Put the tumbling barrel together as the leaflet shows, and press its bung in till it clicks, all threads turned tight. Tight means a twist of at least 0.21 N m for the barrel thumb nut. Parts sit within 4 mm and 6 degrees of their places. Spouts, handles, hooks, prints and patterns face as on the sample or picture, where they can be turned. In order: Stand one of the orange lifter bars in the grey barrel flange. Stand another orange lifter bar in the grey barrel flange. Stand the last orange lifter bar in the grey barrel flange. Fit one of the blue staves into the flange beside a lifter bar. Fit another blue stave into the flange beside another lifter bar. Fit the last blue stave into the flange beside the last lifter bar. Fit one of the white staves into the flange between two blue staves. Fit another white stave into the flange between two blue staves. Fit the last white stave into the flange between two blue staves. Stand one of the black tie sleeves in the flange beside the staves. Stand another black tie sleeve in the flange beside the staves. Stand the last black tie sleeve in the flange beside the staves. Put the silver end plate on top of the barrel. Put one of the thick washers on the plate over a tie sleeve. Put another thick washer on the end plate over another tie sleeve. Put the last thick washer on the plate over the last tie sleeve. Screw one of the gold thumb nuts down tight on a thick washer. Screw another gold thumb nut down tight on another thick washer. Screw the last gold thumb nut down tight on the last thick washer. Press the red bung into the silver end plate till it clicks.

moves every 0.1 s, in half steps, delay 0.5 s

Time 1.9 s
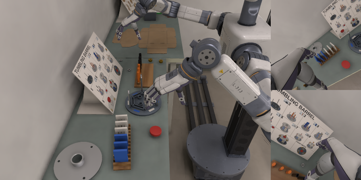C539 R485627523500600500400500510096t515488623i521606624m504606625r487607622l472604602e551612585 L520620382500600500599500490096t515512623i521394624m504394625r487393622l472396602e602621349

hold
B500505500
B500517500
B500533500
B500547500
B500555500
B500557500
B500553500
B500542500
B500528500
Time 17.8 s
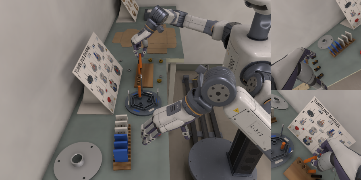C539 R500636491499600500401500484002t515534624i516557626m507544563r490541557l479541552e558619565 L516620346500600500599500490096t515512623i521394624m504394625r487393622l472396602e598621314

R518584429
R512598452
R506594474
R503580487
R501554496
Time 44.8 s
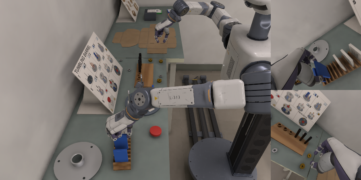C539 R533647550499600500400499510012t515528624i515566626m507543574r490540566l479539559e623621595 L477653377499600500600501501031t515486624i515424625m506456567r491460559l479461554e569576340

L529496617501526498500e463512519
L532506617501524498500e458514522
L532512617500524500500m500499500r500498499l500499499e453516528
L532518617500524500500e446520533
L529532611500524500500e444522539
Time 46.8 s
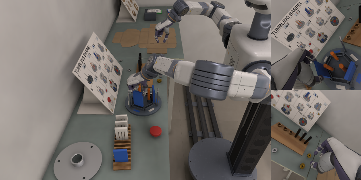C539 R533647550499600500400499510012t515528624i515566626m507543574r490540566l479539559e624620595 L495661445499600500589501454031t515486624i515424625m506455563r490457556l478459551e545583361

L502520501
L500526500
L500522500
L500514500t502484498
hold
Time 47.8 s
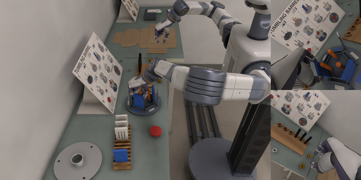C539 R533647550499600500400499510012t515528624i515566626m507543574r490540566l479539559e624620595 L495667445496600497589502455031t515486624i515424625m506455563r490457556l478459551e542587361

Lt500504500i500496500
Lt500504500i500496500
hold
Lt500501500i500497500m500501502r500501501l500501501
Lm500501505r500501502
L500490500t500501500i500497500m500500506r500502506l500501504
L500474500m500500506r500501504l501501504
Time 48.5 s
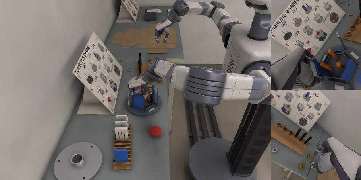C539 R533647550499600500400499510012t515528624i515566626m507543574r490540566l479539559e624620595 L495667445496600497589502455037t515489624i515420625m506455563r490457556l478459551e542587361

L498448499t500503500i500496500m500500506r500503505l501501506
L500426494t500502500m500501505r500501505e523472485
L497410482500496500500l500501504e532470475
L494404461501494498500r500499503l500500502e541474461
L489412438501490498500m500500501e547480451
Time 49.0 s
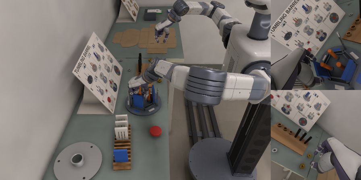C539 R533647550499600500400499510012t515528624i515566626m507543574r490540566l479539559e624620595 L495665445496600497589502455041t515491624i515416625m506455569r490459560l478460554e543586361

L486426417503486497500e549492442
L484446405503484497500e547504438
L482462395503482497500e547516435
L482478398501482498500
L484490405501484498500
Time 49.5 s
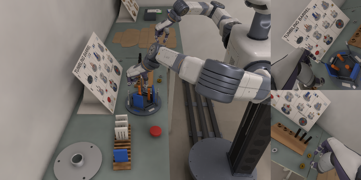C539 R533647550499600500400499510012t515528624i515566626m507543574r490540566l479539559e624620595 L494644438497600498591502459044t515493624i515413625m506456574r490460566l479461559e551580354

L487500426501488498500
L492512448500492497500
L495516472498494499500
hold
L498504499
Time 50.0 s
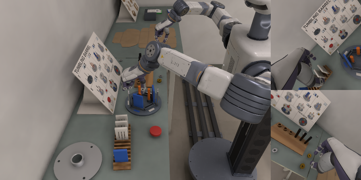C539 R533647550499600500400499510012t515528624i515566626m507543574r490540566l479539559e624620595 L490635416499600500596501471044t515493624i515413625m506456574r490460566l479461559e561582342

hold
hold
hold
L500500500
L500498494
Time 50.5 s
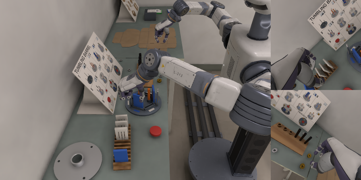C539 R533647550499600500400499510012t515528624i515566626m507543574r490540566l479539559e624620595 L489637407500600500597500476044t515493624i515413625m506456574r490460566l479461559e565585336

L497494485499496502500
L495490469497494503500
L492486454498490506500
L492482438498488506500e531500479
L493480425496484505500e537498479
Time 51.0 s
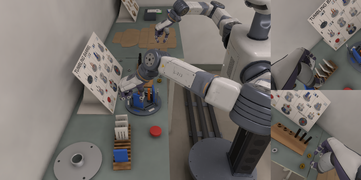C539 R533647550499600500400499510012t515528624i515566626m507543574r490540566l479539559e624620595 L489637407500600499597500476044t515493624i515413625m506456574r490460566l479461559e565585336

L494478414495482506500e542498475
L496478402495480506500e547504472
L500478395496478507500e553508469
L505480389496476507500e554516467
L512484384498476506500e557522467
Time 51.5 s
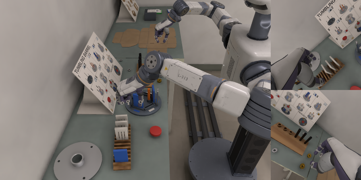C539 R533647550499600500400499510012t515528624i515566626m507543574r490540566l479539559e624620595 L487634396496600498599503483044t515493624i515413625m506456574r490460566l479461559e569586333

L515490384499476504500e557528467
L520498383502476504500e553538469
L524508389503476503500e550546469
L526518399504478501500e546554471
L525528409507480498500e540560474
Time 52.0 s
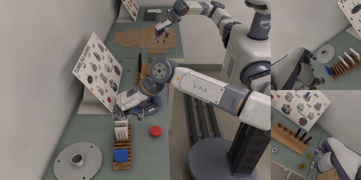C539 R533647550499600500400499510012t515528624i515566626m507543574r490540566l479539559e624620595 L488629368491599493600509503044t515493624i515413625m506456574r490460566l479461559e584589324

L521536423510482498500e531564479
L516544438508486496500e523568483
L512550455508490496500e508572488
L505554473510494495500e499572492
L495556490510498495500e491570498
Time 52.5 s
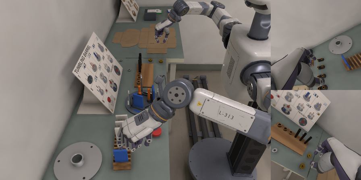C539 R533647550499600500400499510012t515528624i515566626m507543574r490540566l479539559e624620595 L493630344490599495597510521044t515493624i515413625m506456574r490460566l479461559e595598318

L489554507510502495500e479568500
L482550521507504495500e469564505
L475544536507508495500e463558510
L471536546504510495500e453552515
L467528554501512496500e448542518
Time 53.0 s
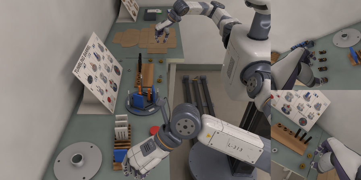C539 R533647550499600500400499510012t515528624i515566626m507543574r490540566l479539559e624621595 L496642332494600503595505531044t515493624i515413625m506456574r490460566l479461559e599616314

L466520558500514497500e446532520
L465512562498514499500e444526523
L468506562497514497500e447518523
L468500562496514499500e449510523
L472496558494514500500e452504522
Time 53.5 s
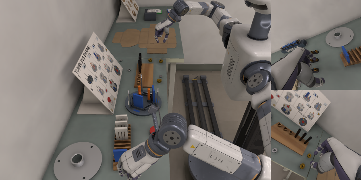C539 R533647550499600500400499510012t515528624i515566626m507543574r490540566l479539559e624620595 L491653340498600509597500526044t515493624i515413625m506456574r490460566l479461559e591631315

L476492553493514502500e459502520
L478490547493512502500e462500520
L482490540494510500500e467494517
L486492532494508500500e476496513
L489492525e480496512
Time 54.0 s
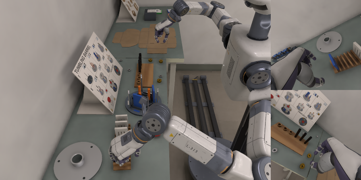C539 R533647550499600500400499510012t515528624i515566626m507543574r490540566l479539559e623621595 L482655355501600506599498514044t515493624i515413625m506456574r490460566l479461559e577637321

L493494518497504500500e485496508
L497496510
hold
hold
L500522497514500502500
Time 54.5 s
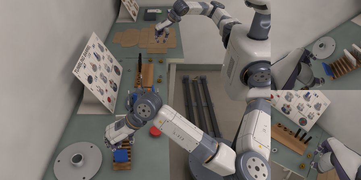C539 R533647550499600500400499510012t515528624i515566626m507543574r490540566l479539559e624620595 L478653365500600501600500505044t515493624i515413625m506456574r490460566l479461559e568636325

L500544494527500502500
L499558492527500502500
L500556494520500501500t500496500i500505500
L498548499
L500536500504500501500t500496500i500505500
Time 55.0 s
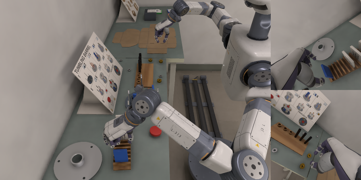C539 R533647550499600500400499510012t515528624i515566626m507543574r490540566l479539559e624621595 L477652367500600500600500503044t515493624i515413625m506456574r490460566l479461559e566636327

L500520500t500496500i500505500
Lt500496500i500505500
Li500505500
Lt500497500i500505500
Lt500499500i500502500
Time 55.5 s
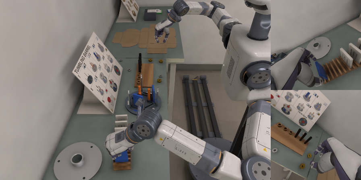C539 R533647550499600500400499510012t515528624i515566626m507543574r490540566l479539559e624621595 L477666366499599517600500503038t515490624i515418625m506456574r490460566l479461559e574639323

Lt500493499i500507499m500500498r500500499l500500499
Lt500487498i501512498m500500497r500500497l501500497
Lt501485498i502514498m500500497
Lt501484498i502515497m500500497r500500497
L500488500i502516497m500500497r500500497l501500498
L500468500m500500497l500500498
L500442506m500500497r500500497l500500498
L502418513500498500500m500500497r500500497l500500498
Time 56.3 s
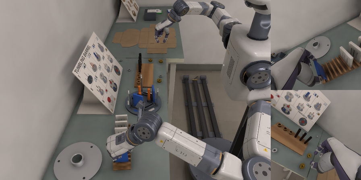C539 R533647550499600500400499510012t515528624i515566626m507543574r490540566l479539559e624621595 L477667366499598517600501503031t515486624i515423625m506456573r490460565l479461558e574639323

L505408531500496500500
L509408555500492500500m500500497r500499498l500499498
L514420580498488499500
L518434596498486499500
L518454605498484499500m500499498r499499499l500499499
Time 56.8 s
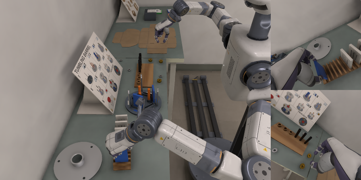C539 R533647550499600500400499510012t515528624i515566626m507543574r490540566l479539559e623621595 L477659367499598517600501503031t515486624i515424625m506456568r491460560l479461554e572638324

L519466611500484500500e435486552
L519474613500482500500
L521478615500482500500r500499499l500499499
L521482617500484500500e434478575
L521482615500484500500e444454566
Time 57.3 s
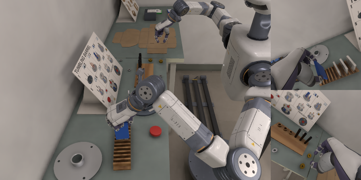C539 R533647550499600500400499510012t515528624i515566626m507543574r490540566l479539559e623621595 L479641381498599517599501511031t515486624i515424625m506456564r491459558l479460552e561635330

L522482616501484498500e450428565
L521482615501482498500e456416570
L521482617500482500500e460412578
L521486617500482500500e466410586
L519492616500482500500e473412593
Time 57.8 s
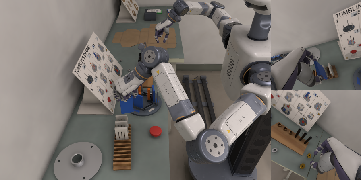C539 R533647550499600500400499510012t515528624i515566626m507543574r490540566l479539559e623621595 L484634409495599516597501525031t515486624i515424625m506455563r490458556l478458551e545632346

L519504613503482500500e482418595
L519524608503484500500e491428594
L518548599502486501500e496442588
L514574580500488500500e495472577
L510594559500490500500e488512561
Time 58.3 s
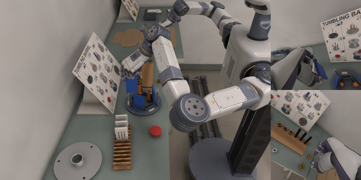C539 R533647550499600500400499510012t515528624i515566626m507543574r490540566l479539559e623621595 L489630437493599515592501539031t515486624i515424625m506455563r490458556l478458551e534612364

L506604536e485538540
L502600520e486546522
L501580508t502484498i501515498r500499499
L503556503
L503532500
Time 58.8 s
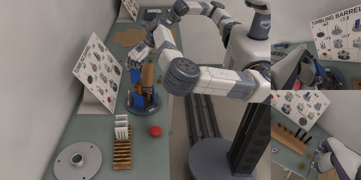C539 R533647551499600500400499510012t515528624i515566626m507543574r490540566l479539559e623621595 L493638463490598514586501551031t515486624i515424625m506455563r490458556l478458551e531597386

hold
L498502499500498500500
hold
hold
L499502502
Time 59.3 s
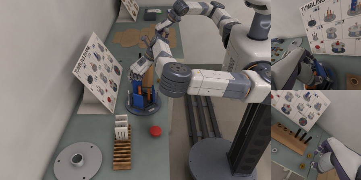C539 R533647550499600500400499510012t515528624i515566626m507543574r490540566l479539559e623621595 L494660468490599514584501554031t515486624i515424626m506455563r490457556l478458551e528606392

L497506500
L498514499499500502500
L498520499
L500524500
L500522500
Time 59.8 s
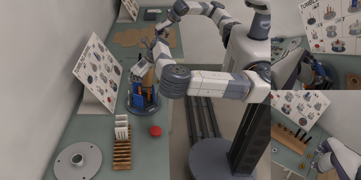C539 R533647550499600500400499510012t515528624i515566626m507543574r490540566l479539559e623621595 L494661468490598514584501554031t516486624i515424626m506455563r490457556l478458551e528607392

L500514500
hold
hold
Lt500488499i501512498
Lt500496500i500504500
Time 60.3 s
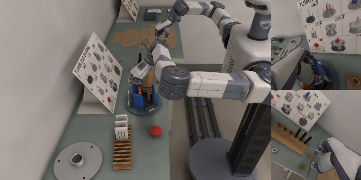C539 R533647550499600500400499510012t515528624i515566626m507543574r490540566l479539559e623621595 L493665468489599514584502554031t516486624i515424626m506455563r490457556l478458551e527609393

Lt500501500i500499500
Lt500503500i500497500
Lt500505500i500495500
Lt500505500i501493500m500501505r500502504l500502504
Lt500501500i501495500m500501506r500501503l500501503
Li500498500m500500506r500502507l501502506
L500498500t499500500i500499500m500500506r500501504l500501503
L500482500m500500505l500500503
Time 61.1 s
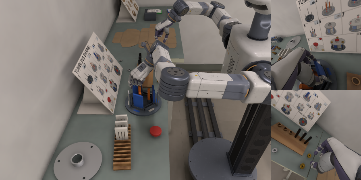C539 R533647550499600500400499510012t515528624i515566626m507543574r490540566l479539559e623621595 L493667468489599514584502554036t516489624i515421626m506455563r490457556l478458551e527610393

L500460497m500501504r500500502l500500502
L496438489500508503500m500500502r500500502e508462478
L494430479499518504500e512454461
L492436472497524503500r500500502l501500501
L492452472497524503500r500500502
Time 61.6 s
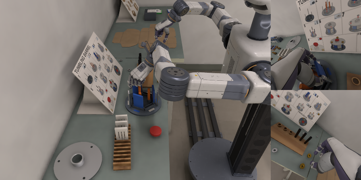C539 R533647550499600500400499510012t515528624i515566626m507543574r490540566l479539559e623621595 L493666468489599514584502554040t515491624i515416626m506456571r490459562l478460556e527610393

L494474482499516502500l500500501
Ll500501501
L500498500
hold
hold
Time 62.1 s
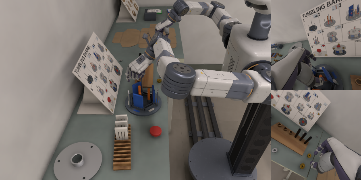C539 R533647550499600500400499510012t515528624i515566626m507543574r490540566l479539559e624620595 L492651463489598514591504542041t515491624i515416626m506456574r490460565l479460559e530601384

Li500498500m500500501
Lt500505501i502493501m499499512
Lt500512500i505486500m498487534
Lt500518499i506483499m499457548
Lt501516498i507486498m501442538
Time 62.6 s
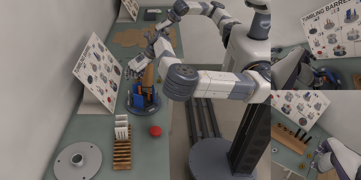C539 R533647550499600500400499510012t515528624i515566626m507543574r490540566l479539559e624620595 L492650462489598514592505539041t515491624i515416626m506456574r490460566l479461560e530600382

Lm502452518
Lm502473502
hold
hold
L495502488497514500500t500489501i500512501m500511500
L491504477496528502500
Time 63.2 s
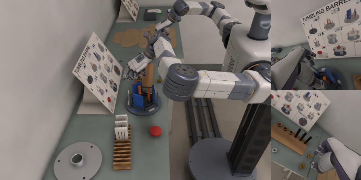C539 R533647550499600500400499510012t515528624i515566626m507543574r490540566l479539559e624620595 L492650462489598514592505540092t515510624i523395625m505410626r490460566l479461560e530600382

L489506464495536503500t499485501i500512500m500511500
L490506463495538503500t499488500i500510500m500511500
L489504464492540504500t500487500i500511500m500512500
L489504464493540502500t500487500i500512500m500512500
L489504464493540502500t500488500i500511500m500512500e523506439
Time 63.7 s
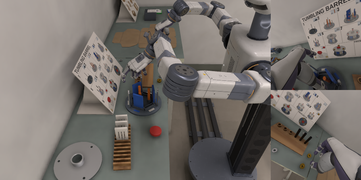C539 R533647551499600500400499510012t515528624i515566626m507543574r490540566l479539559e624620595 L492650462489598514593505537096t516510624i524397625m507396626r490460566l479461560e530601381

L489506464495540503500t500490500i500512500m500512500e525506443
L489504464495540503500t500491500i500512500m500513500
L489504464496540502500t500491500i500512500m500513500
L489504464494540500500t500490500i500506500m500506500
L487506466494540500500t500501500i500502500
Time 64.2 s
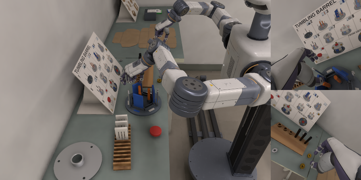C539 R533647551499600500400499510012t515528624i515566626m507543574r490540566l479539559e624620595 L488651452492599511600508501054t515487624i524419626m506418626r490460566l479461560e535604363

L486506464494540500500t500496499i499505499m500504499r500500499l500500499
L489504464494540500500t500497500i500502500m500503500r499500500l501500500
L489504464496540502500t501493499i500503499m500503499
L489504464496540502500t501490498i500504499m500504499r500500498l500499498
L487506463494540500500t500499500i500499500m500499500r500500501l500499500e515510479
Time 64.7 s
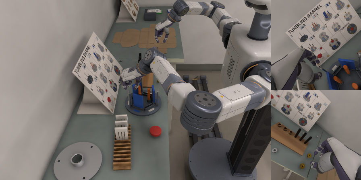C539 R533647550499600500400499510012t515528624i515566626m507543574r490540566l479539559e624621595 L486653443493599508594509467023t515473625i524435626m506434626r490460566l479461560e542607351

L489506464494540500500r500500501l500500501e513510482
L489506464494540500500l500500501e509514487
L489506464496542499500m500499500e504518493
L487504463496542499500e500518497
L487504463496540499500t500501500e497518500
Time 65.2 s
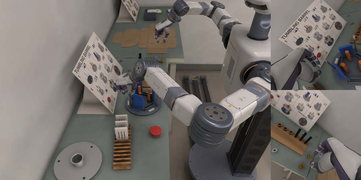C539 R533647550499600500400499510012t515528624i515566626m507543574r490540566l479539559e624620595 L483654434495600506578508437012t516466623i524439625m506439625r490460565l479461558e546610344

L487504466497540500500e493516505
L489506464497542500500e495512506
L489506464496542499500e491514511
L489504464496540499500e487510515
L489502467496540499500
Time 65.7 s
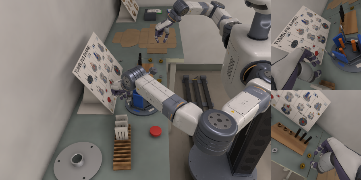C539 R533647550499600500400499510012t515528624i515566626m507543574r490540566l479539559e624620595 L480655425497600504552505415018t515469624i524437625m506436625r490460566l478461559e547614342

L489504470497538500500
L491504477498528499500
L495504485498518499500
hold
L500500497
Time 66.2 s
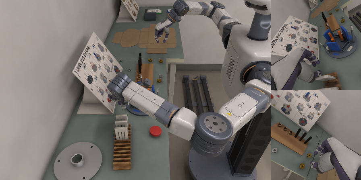C539 R533647550499600500400499510012t515528624i515566626m507543574r490540566l479539559e623621595 L477656416499600502520502402018t515470624i524437625m506436625r490460566l478461559e545617344

hold
hold
hold
L500514500
L500528500
